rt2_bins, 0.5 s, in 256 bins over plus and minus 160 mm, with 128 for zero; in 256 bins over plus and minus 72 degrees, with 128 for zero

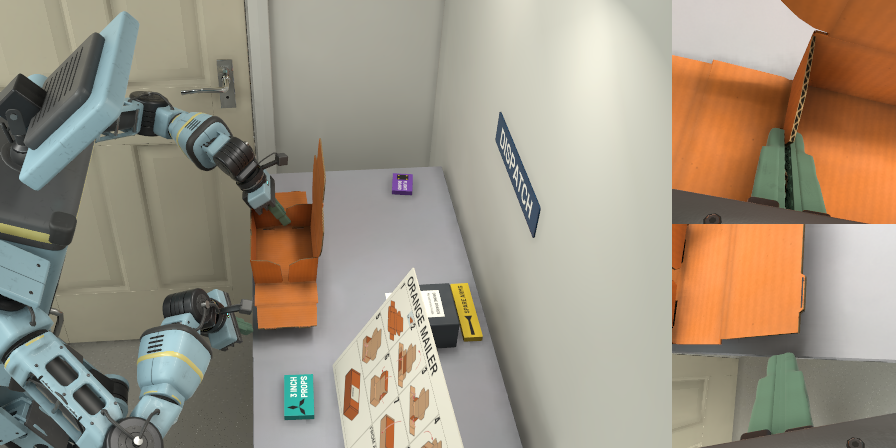R 450 -68 880, 47 42 -77, 25 -91 -34, 0. L 543 272 886, 53 -9 -85, 0 -99 10, 2. Base. Camera 540 -1266 2200, 6 75 -65, 100 -8 0

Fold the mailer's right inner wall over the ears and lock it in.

0 157 141 171 134 128 130 254 128 127 126 132 128 128 254 128 128 128
